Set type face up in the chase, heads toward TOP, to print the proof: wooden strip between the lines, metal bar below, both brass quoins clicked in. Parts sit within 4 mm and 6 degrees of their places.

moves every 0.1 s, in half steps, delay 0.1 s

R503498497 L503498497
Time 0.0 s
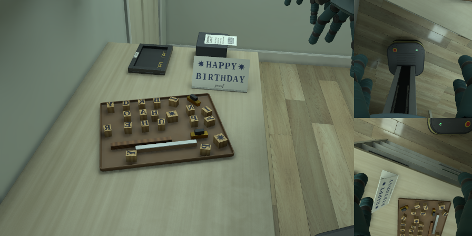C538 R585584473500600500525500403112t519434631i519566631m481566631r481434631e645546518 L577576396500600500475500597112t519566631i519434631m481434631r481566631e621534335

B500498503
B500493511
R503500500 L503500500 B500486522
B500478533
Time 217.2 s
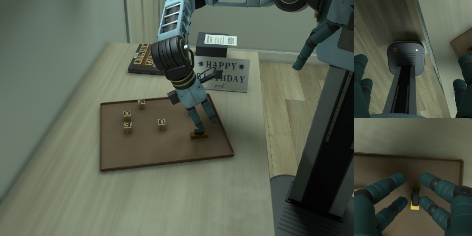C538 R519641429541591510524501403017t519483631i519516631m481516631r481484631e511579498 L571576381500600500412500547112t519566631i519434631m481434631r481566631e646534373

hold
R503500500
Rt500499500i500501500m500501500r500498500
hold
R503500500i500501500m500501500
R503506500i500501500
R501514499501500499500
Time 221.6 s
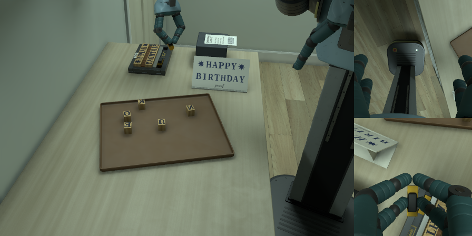C538 R495627518510590457402501478002t519490630i519508629m481512630r481486630e553536526 L571575382500600500412500547112t519566631i519434631m481434631r481566631e646535373

R466560639504564502500t500509496i500488494m500484492r500517493
R477566598504544502500t500509496i500487494m500483492r500517493
R488554558504526502500t500504499i500494497m500487495r500513495
R498534527t500497501i500504501m500497499r500503499
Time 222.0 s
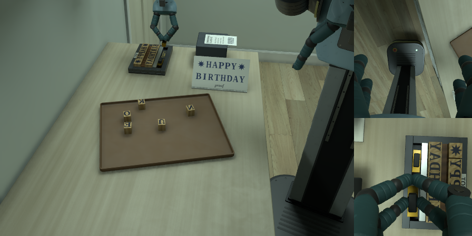C538 R489636538496590456401501511000t519493628i519505627m481511630r481488630e546543528 L571575382500600500412500547112t519566631i519434631m481434631r481566631e646534373

R501516510t500496502i500505502m500498500r500502500
Rm500497499
Rt500502499i500496498m500490496r500509496
Rt500508496i500488494m500483492r500516492
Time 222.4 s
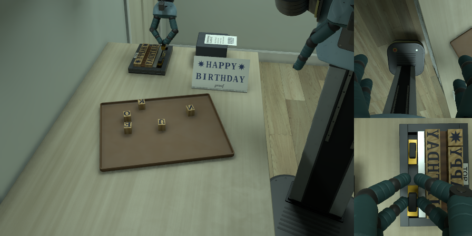C538 R489640540494590458401500514003t519490630i519509629m481512631r481487631e544546528 L571576381500600500412500547112t519566631i519434631m481434631r481566631e646534373

Rt500509496i500487494m500483492r500517492
Rm500483492
Rt500499500i500500501m500493497r500507497
R500500500500500492500t500496501i500506502m500498499r500502499
R496508498496502476500
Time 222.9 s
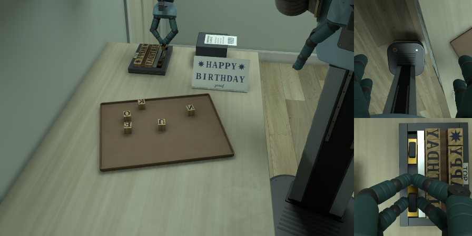C538 R489640540494591458401500514000t519492629i519506628m481511630r481487630e544546528 L571576381500600500412500547112t519566631i519434631m481434631r481566631e646534373

R493518498495502469500t500500501i500501500m500494498r500505498
R496524498496502476500t500506498i500492496m500487494r500513495
R497522500t500509496i500486493m500482491r500517492
R500512500500500494500i500488495m500483492
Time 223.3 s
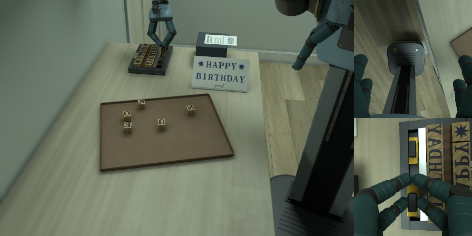C538 R488643540507590456402515515000t519493628i519505627m481511630r481488630e537552526 L570576382500600500412500547112t519566631i519434631m481434631r481566631e646534373

R503506500501500507500t500503499i500494498m500487495r500513495
R510504499505500526500t500496501i500505502m500497499r500503499
R513506499506500533500t500496501i500506502m500498499r500502499
R513508499t500497501i500505502r500502499
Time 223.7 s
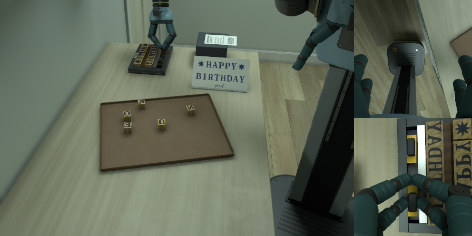C538 R488645540501590457401509515000t519491629i519507628m481511630r481487630e538552527 L571576381500600500412500547112t519566631i519434631m481434631r481566631e646534373

R508508500502500514500t500503499i500496498m500490496r500509496
Rt500509496i500487494m500483492r500516493
Rt500509496i500487493m500483491r500517492
Ri500490496m500483492r500517493
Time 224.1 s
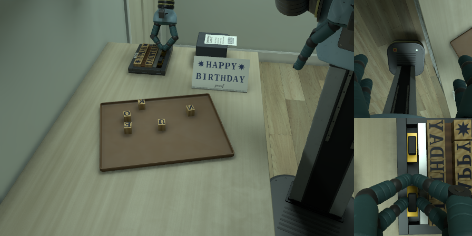C538 R489646540494591458401500515000t519493628i519505627m481510630r481487630e542549529 L571576382500600500412500547112t519566631i519434631m481434631r481566631e646534373

Rt500500501i500499500m500492497r500508497
Rt500496502i500506502m500498499r500502499
Rr500502500
Rt500499500i500501500m500494498r500505498
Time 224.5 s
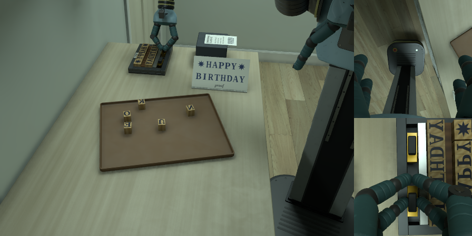C538 R489646540494591459401500515000t519491629i519507628m481512630r481487630e543549529 L571576381500600500412500547112t519566631i519434631m481434631r481566631e646534373

R503498500t500503498i500495498m500491496r500509496
Rt500501500i500498500m500494498r500507498
Rt500496501i500505502m500501500r500501500
Rt500493502i500509503m500505501r500497501
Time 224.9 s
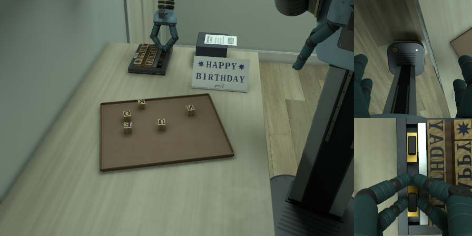C538 R489646540494591459401500515000t519491629i519507628m481511630r481487630e543549529 L571576382500600500412500547112t519566631i519434631m481434631r481566631e646534373

Rt500493502i500509503m500505501r500497501
Rt500496501
hold
Ri500501500
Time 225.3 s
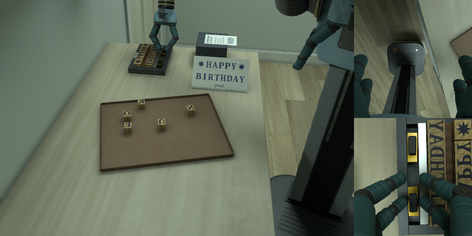C538 R489646540494591459401500515016t519484631i519516631m481516631r481484631e543549529 L571576381500600500412500547112t519566631i519434631m481434631r481566631e646534373

R503496500
R503490500
R503480500
R503464500
R503452500500496500500
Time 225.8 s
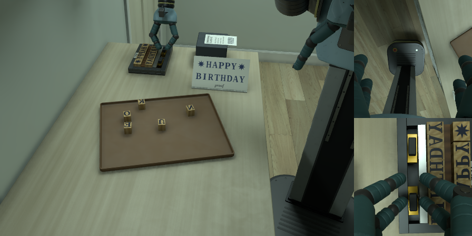C538 R489644540494591459401500515016t519484631i519516631m481516631r481484631e543548529 L571576382500600500412500547112t519566631i519434631m481434631r481566631e646534373

R506444500500476500500e506484495
R508442500500450500500e496496496
R510450502500422500500e485510495
R511464503499404499500
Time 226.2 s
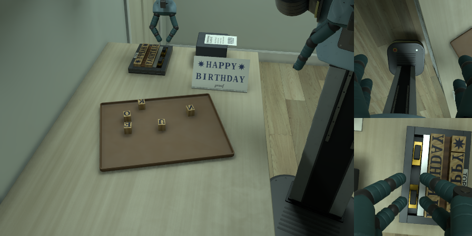C538 R489636540500591458400499499016t519484631i519516631m481516631r481484631e544544528 L571576381500600500412500547112t519566631i519434631m481434631r481566631e646535373

R511478503499392499500
R513488505500388497500
R511496506501386499500
R511506506501386499500
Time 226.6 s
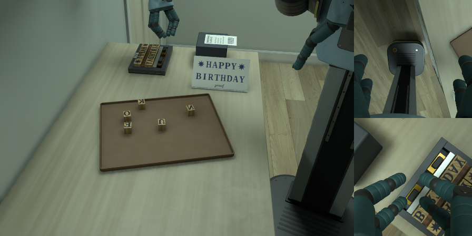C538 R492632541526591467422500438016t519484631i519516631m481516631r481484631e538548525 L571576382500600500412500547112t519566631i519434631m481434631r481566631e646535373

R510520507500386500500
R508534509499390499500
R505544509500410500500e479520492
R504548507500434500500
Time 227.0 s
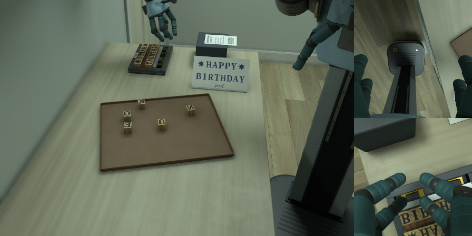C538 R493637543540591487470500405016t519484631i519516631m481516631r481484631e533550522 L571576381500600500412500547112t519566631i519434631m481434631r481566631e646535373

R504536504500462500500
hold
R504508502
R503502500
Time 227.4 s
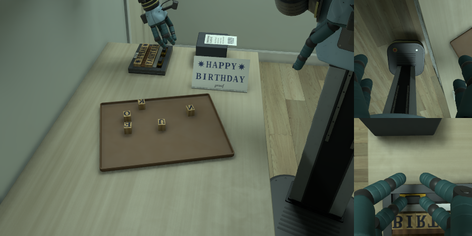C538 R493641543542591494486500401016t519484631i519516631m481516631r481484631e532552522 L571576382500600500412500547112t519566631i519434631m481434631r481566631e646534373

hold
hold
Rt500494500i500506500m500505500r500494500
hold
hold
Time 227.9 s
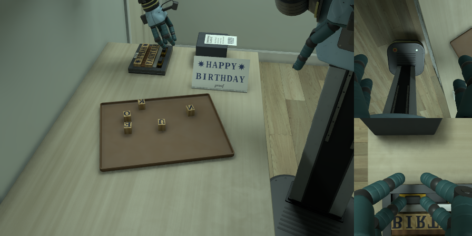C538 R493642543542591494486500401022t519481631i519519631m481519631r481481631e532552522 L571576381500600500412500547112t519566631i519434631m481434631r481566631e646535373

Ri500502500
R503500500m500501500
R501512501
R503524503
R503530503
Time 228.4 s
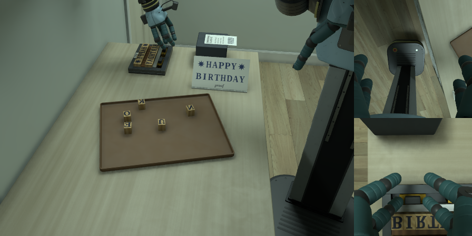C538 R493642543542591494486500401028t519478631i519522631m481521631r481478631e532552522 L571576381500600500412500547112t519566631i519434631m481434631r481566631e646535373

R503528503
R501526501
R501524501
R501528501
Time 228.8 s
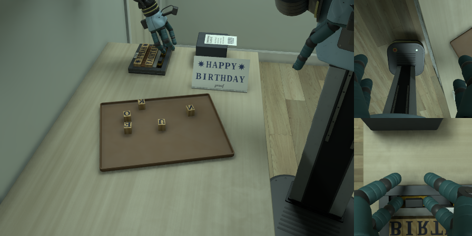C538 R493646544542591494486500401028t519478631i519522631m481522631r481478631e530555522 L571575381500600500412500547112t519566631i519434631m481434631r481566631e646534373

R501532501
R500532503
R500528503m500502503
R500518503
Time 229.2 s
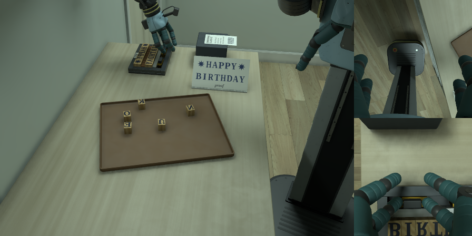C538 R493647543540591493486499401028t519478631i519522631m481520629r481477631e529556522 L572576381500600500412500547112t519566631i519434631m481434631r481566631e645534373

R500506503m500503504r500501500
R500498503
R500494503m500503504
R501494501m500503503
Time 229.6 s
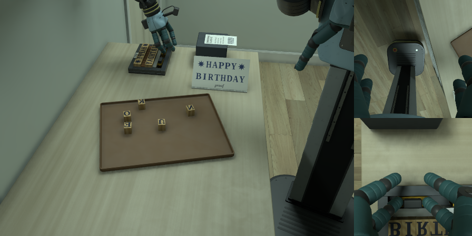C538 R493647544540591493486499401028t519478631i519522631m481521630r481478631e530556522 L571576381500600500412500547112t519566631i519434631m481434631r481566631e645535373

hold
hold
hold
Rt500505500i500495500m500497500r500505500
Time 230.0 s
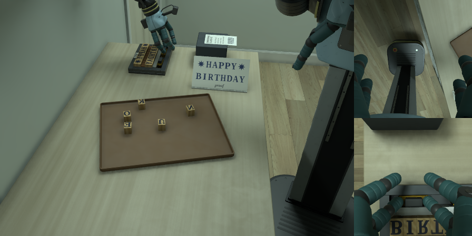C538 R493646544542591494486500401028t519478631i519522631m481522632r481478631e530555522 L571576382500600500412500547112t519566631i519434631m481434631r481566631e646535373

Rm500496499
Rt500501500i500497500m500493498r500502500
Rt500502499i500495498m500489496r500506498
R503498500t500501500i500499500m500497499r500503500
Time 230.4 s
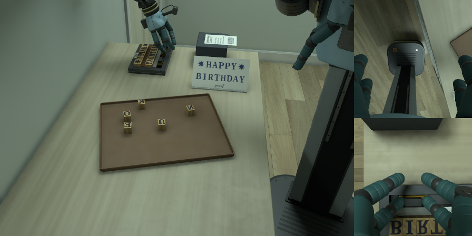C538 R493646544542591494486500401020t519481631i519517631m481519632r481481631e530555522 L571575381500600500412500547112t519566631i519434631m481434631r481566631e646535373

R503494500m500497499
R503490500r500503500
R503488500m500496498r500504499
R503486500m500495498
R503488500r500505499
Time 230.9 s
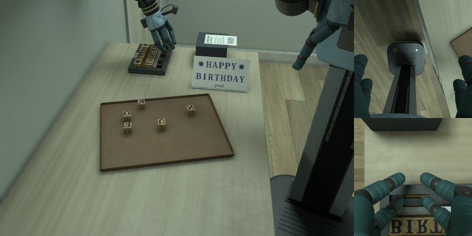C538 R493645544542591494486500401018t519483631i519517631m481520632r481481632e530554522 L571575382500600500412500547112t519566631i519434631m481434631r481566631e646534373

Rm500496499r500504499
Rm500499500r500501500
Rm500501501r500499500
Rm500502501r500498500
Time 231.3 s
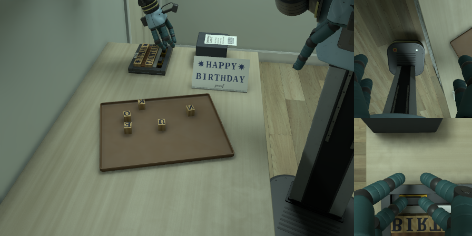C538 R493644544542591494486500401018t519483631i519517631m481516630r481484631e531553522 L571575381500600500412500547112t519566631i519434631m481434631r481566631e646534373

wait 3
R503490500t500495500i500505500m500505500r500495500
R503482497
R501482477
R497488453t500499500
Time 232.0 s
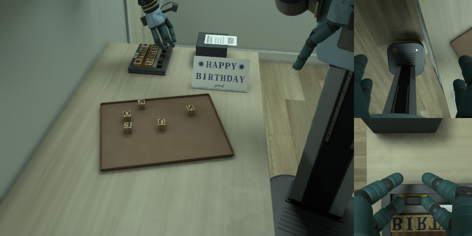C538 R493643544542591494486500401025t519479631i519520631m481520631r481480631e531553522 L571576381500600500412500547112t519566631i519434631m481434631r481566631e646535373

R492494428e499486493
R490498411e497488491
R489498409500500500500
R491498418
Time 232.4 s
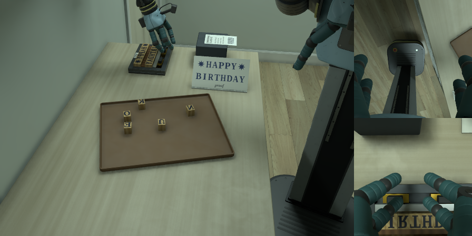C538 R492642534542591494486500401028t519478631i519522631m481522631r481478631e531550521 L571576381500600500412500547112t519566631i519434631m481434631r481566631e646535373

R496498443
hold
hold
hold
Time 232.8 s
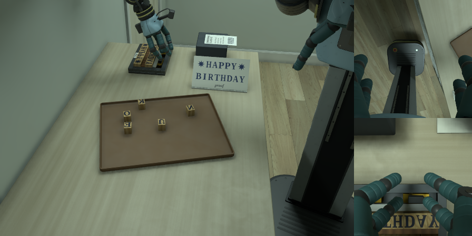C538 R490641524542591495486501401028t519478631i519522631m481522631r481478631e531548519 L571576381500600500412500547112t519566631i519434631m481434631r481566631e646535373

hold
hold
R501512499
R501526499
R501532499
